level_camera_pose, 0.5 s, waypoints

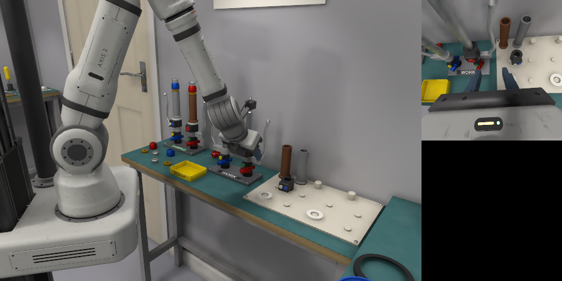R 119 370 876, 39 74 55, 79 4 -61, 47. Camera 499, 0 35 94, 100 0 0
R530592469539574555579504439047

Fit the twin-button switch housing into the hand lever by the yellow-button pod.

R555611464537579549579500439047
